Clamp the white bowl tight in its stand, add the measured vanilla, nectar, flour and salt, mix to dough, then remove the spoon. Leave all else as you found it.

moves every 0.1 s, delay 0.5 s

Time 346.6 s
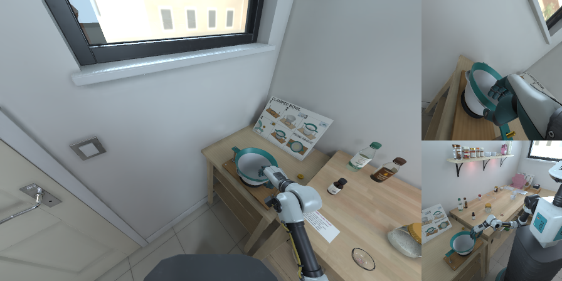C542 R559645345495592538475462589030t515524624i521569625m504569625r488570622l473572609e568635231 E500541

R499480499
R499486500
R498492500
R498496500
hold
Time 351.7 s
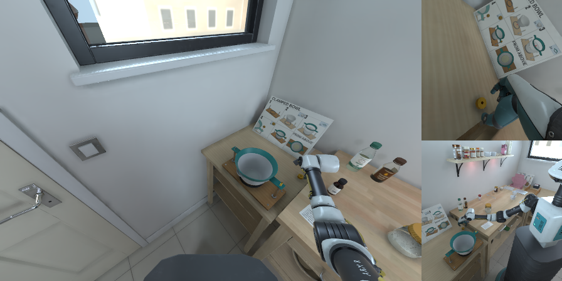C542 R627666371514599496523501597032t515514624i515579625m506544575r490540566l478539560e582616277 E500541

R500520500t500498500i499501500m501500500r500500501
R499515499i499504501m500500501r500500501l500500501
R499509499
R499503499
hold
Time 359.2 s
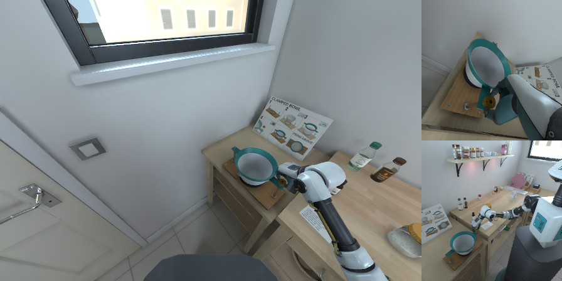C542 R578642341514599506460500591014t515527624i515567625m506545562r490542556l478542551e592622242 E500541

R498501499
R498499499
hold
hold
R498499500500515500500
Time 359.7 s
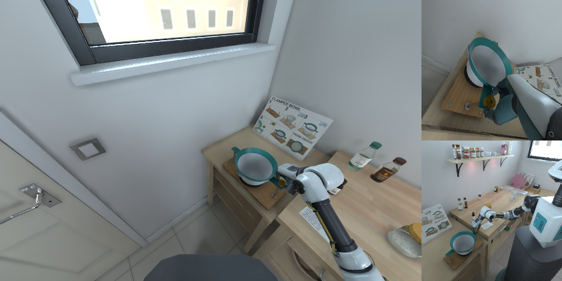C542 R578644340514599506460500592014t515527624i515567625m506545562r490542556l478542551e591623242 E500541

R499498501500531500500
R498498501500542500500
R498499501500547499500
R499499501499552499500
R499499501499554499500t504516495i502483495
R499499501499551499500
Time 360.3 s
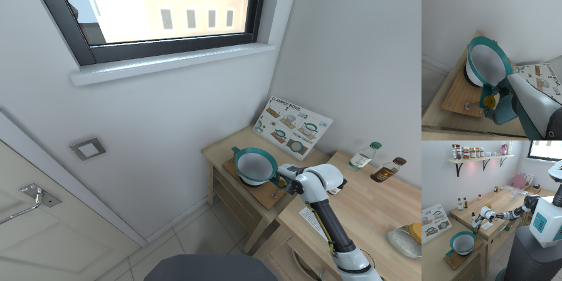C542 R578645341514599505466500594014t515527624i515567625m506545562r490542556l478542551e588625242 E500541

R499499501500546499500
R499498500500532499500
R498498500500515499500
hold
hold
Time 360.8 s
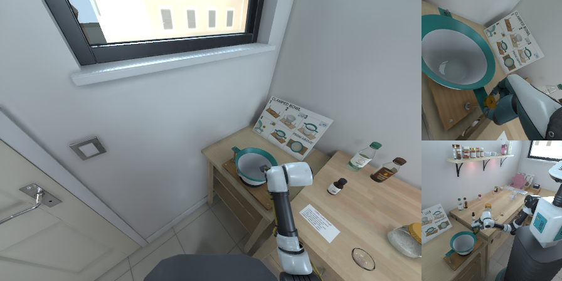C542 R579644341512599493545501589014t515527624i515567625m506545562r490542556l478542551e554636254 E500541

Rt501511497i502488497
Rt500503499i500496499
Rt500499500i500501500
Rt500497500i500503500
Rt500495500i500505500m500500501r500500501
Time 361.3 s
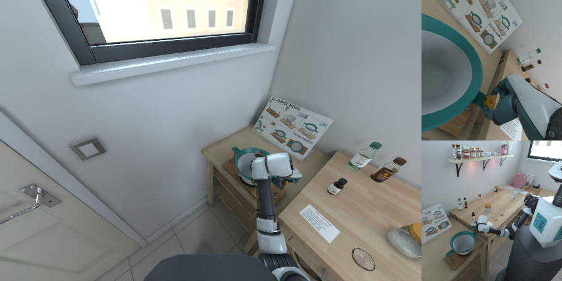C542 R579645341509599488580500560014t516527624i515567625m506545562r490542556l478542551e543634262 E500541

Rt500482500i501518499m500499505r500498503l500500503
Rt500481501i501519500m500498507r500498506l501498505
Ri500513500m500499507r500499504l500499503
Rt499494500i500504500m500500506l501498505
Rm500501504r500500502l501498503
Rm500501503l501499503
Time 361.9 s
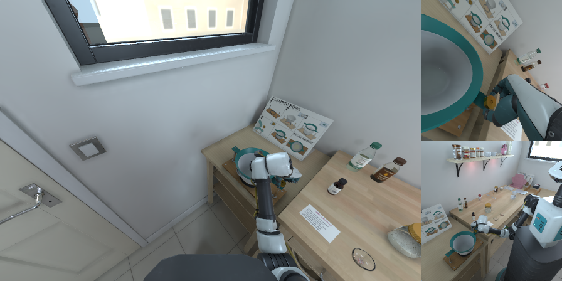C542 R579644341509599488580500560021t516522624i515573626m506545563r490542557l478542551e543634263 E500541

Rt500499500r500500502
Rm500500501r500500502
R499499498502496500500r500500502l500500501
R499500497504490499500r500500502
R499501496507484499500
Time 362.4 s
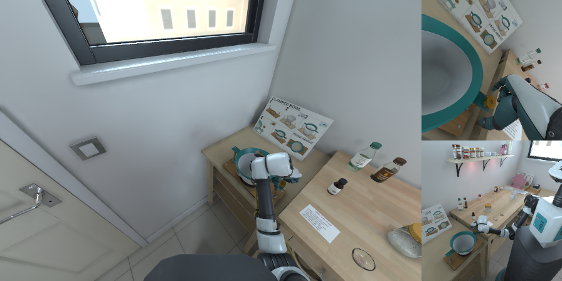C542 R579644341509599488580500560046t515505624i515589625m506544573r490540563l479539558e543634263 E500541

R498502495508481499500
R498502494509479500500
R499503495510478500500
R499503495510477500500
R499503495510477499500
R499502495510478499500
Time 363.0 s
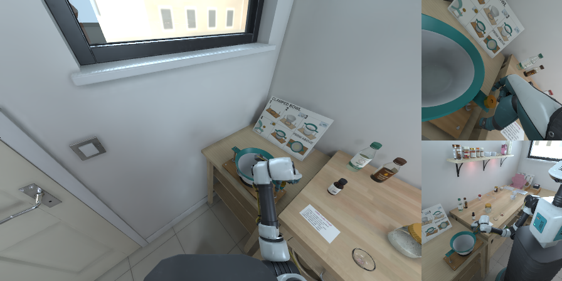C542 R579645340511599494572497569047t515504624i515589625m506544574r490540566l478539560e545636257 E500541

R499502495509480500500
R499502496508482500500
R500502496507485500500
R506500491504491500500
R510498486
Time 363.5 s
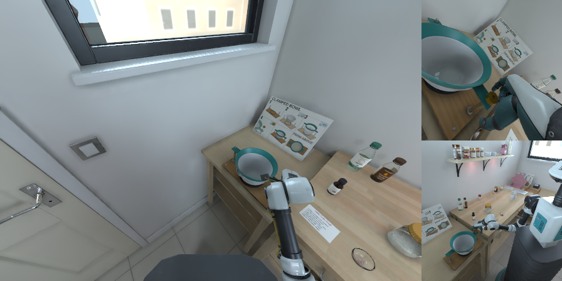C542 R579647339510598514540483590047t515504624i515589625m506544574r490540566l479539560e559637237 E500541

R507498483500499500500
R500498483
R495498483
R490497486i502493501
R485496490i503492502
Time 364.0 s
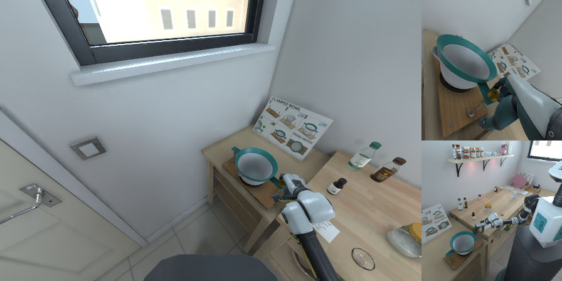C542 R579648336504596529514471595047t515504624i515589625m506544574r490540566l479539560e581628222 E500541

R481497495i505493502
R479498503i505496501
R481500510i505500500
R488501516i503503500
R495501516i501505500
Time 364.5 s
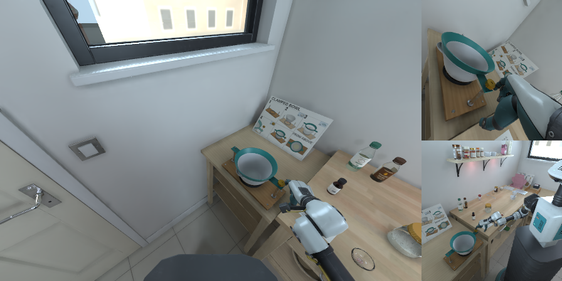C542 R580648328504596528513471595049t515504624i512593624m506544574r490540566l479539560e589620213 E500541

R502501515i500505500
R507500513i499506499
R511500510i499507499
R514500506i498506499
R515499500i497503500
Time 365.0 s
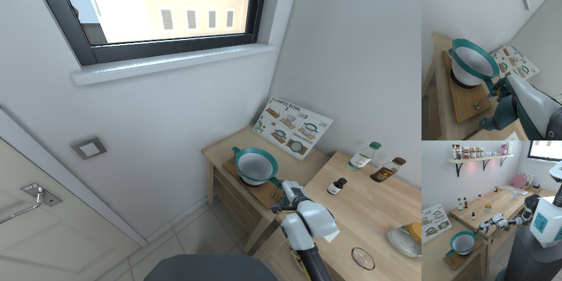C542 R574648329504596529513470595045t515504624i517584626m506544574r490540566l479539560e576630216 E500541

R513499494i497500500
R508498488i497497500
R503498485i496494500
R497497484i497491501
R491496485i500490501
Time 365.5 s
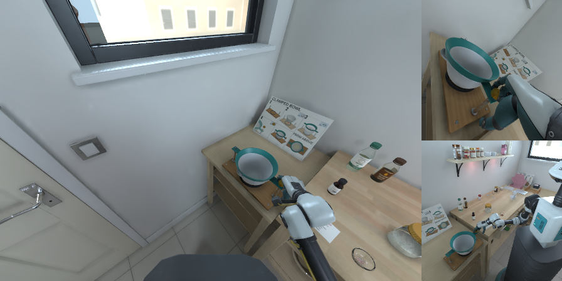C542 R577648335504596529512471595049t515504624i519592625m506544574r490540566l479539560e580629220 E500541

R486497490i502490501
R481497495i503491501
R479498503i503494501
R481500510i503498501
R487501515i503502501
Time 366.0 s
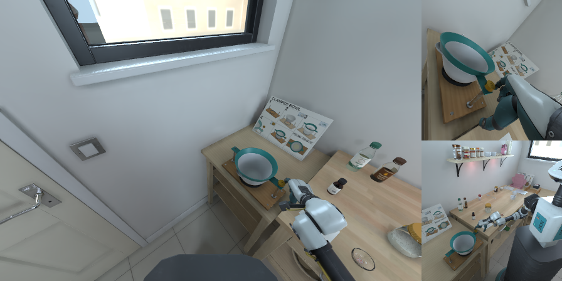C542 R581648330504596529513471595050t515504624i511596624m506544574r490540566l479539560e590621214 E500541

R494501516i502506500
R501502516i501510500
R507501514i500510499
R512501511i499511499
R515500506i499509499
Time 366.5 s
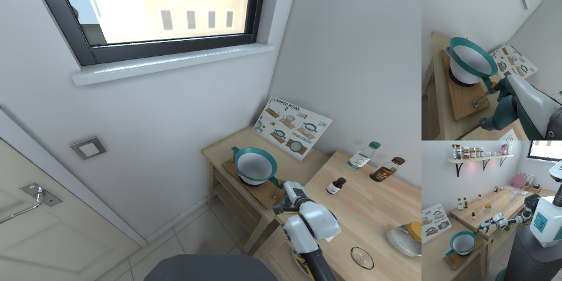C542 R575647328504596529513470595043t515504624i514581626m506544574r490540566l479539560e578628215 E500541

R515499499i496504499
R512499493i498501500
R507498489i497498500
R502497486i498495501
R497497485i499492501
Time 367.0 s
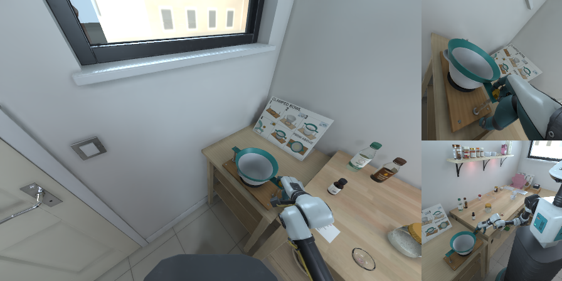C542 R576648334504596529512471595047t515504625i519590625m506544574r490540566l479539560e577630220 E500541

R492497486i501490502
R486497490i503489502
R481497495i504489502
R479498503i504491501
R479500510i504495501
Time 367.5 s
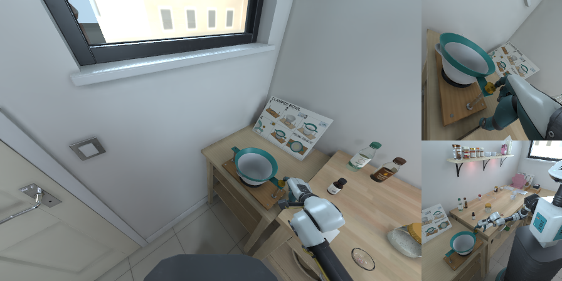C542 R581648331504596529513471595052t515504624i513598624m506544574r490540566l479539560e589622216 E500541

R486501516i504501500
R494501516i502504500
R502501515i501507500
R507500513i499507500
R511500510i499509499
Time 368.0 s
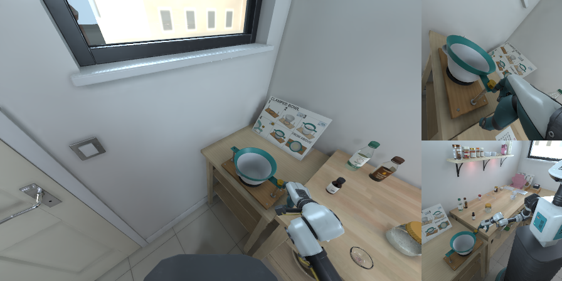C542 R576647327504595529514470594044t515504624i513583626m506544574r490540566l479539560e580626213 E500541

R514500506i497508499
R515499499i496504499
R513499493
R508498488i498497500
R503497486i498494501
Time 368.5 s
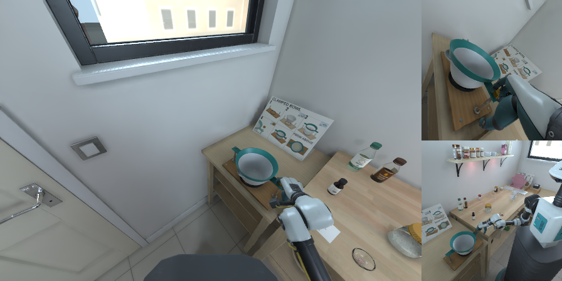C542 R574648333503596529513471595045t515504624i519584626m506544574r490540566l479539560e575631220 E500541

R497497485i499493501
R491497486i501491501
R485497490i502490501
R481497495i504491501
R479498502i504493501
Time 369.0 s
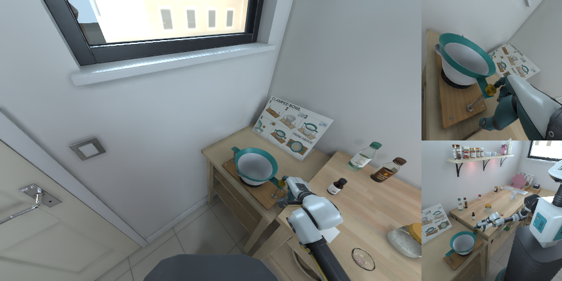C542 R581648333504596529512471595051t515504624i515596624m506544574r490540566l479539560e587623217 E500541

R479500509i504498501
R486501515i503502501
R493501517i502505501
R502501516i501507500
R507501514i500508499
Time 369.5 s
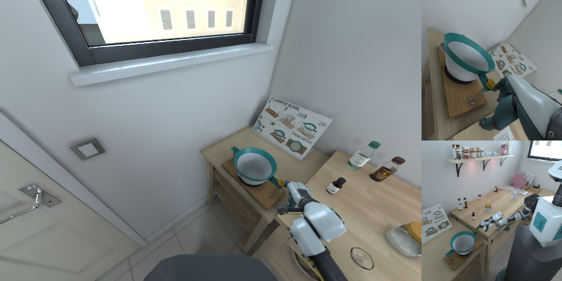C542 R578648327504596529515471594046t515504624i512587625m506544574r490540566l479539560e584623213 E500541

R511500509i499508499
R513499506i497507499
R509499503
hold
Ri498499500
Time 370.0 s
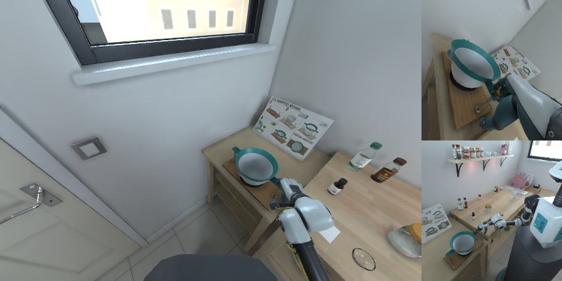C542 R574648332504596529513471595044t515504624i518584626m506544574r490540566l479539560e574631218 E500541

Ri498498500
Ri498497500
Ri499496500
Ri500495501
R501499498
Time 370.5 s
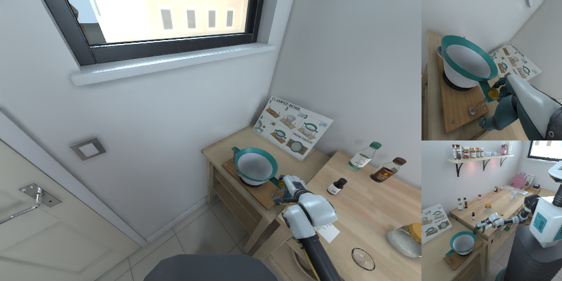C542 R578649335504596529512471595049t515504624i516593625m506544574r490540566l479539560e580628221 E500541

R503498497i500495501
R504499496i500494500
R504499495i500493500
R504499494i500492500
R503498494
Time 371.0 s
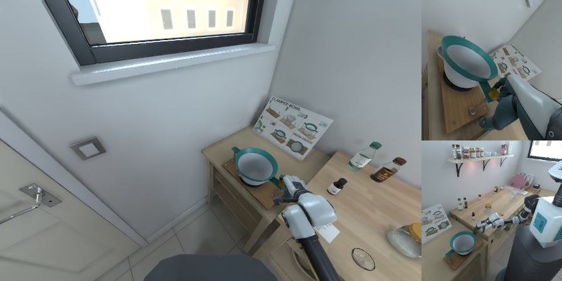C542 R578648335504596529513471595049t515504624i514592625m506544574r490540566l479539560e580629221 E500541

R501498493i501491501
R500498492i501491501
R498498492i502490501
R497497492
R496497493i503490501
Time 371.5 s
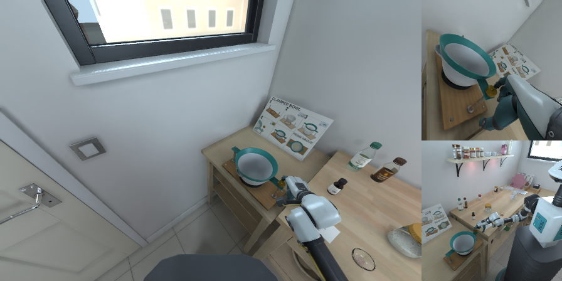C542 R580648334504596529513471595049t515504624i514593625m506544574r490540566l479539560e585625218 E500541

R495498494i504490501
R494498495
R493498495i504496501
R492499496i504499501
R491499498i504501501
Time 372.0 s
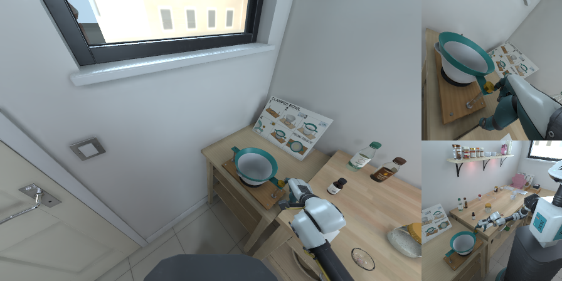C542 R581648331504596529513471595048t515504624i513590625m506544574r490540566l479539560e589622215 E500541

R491499499i504503500
R491499500i503506500
R492499501i502508500
R492499502i501509500
R492499503i500510499
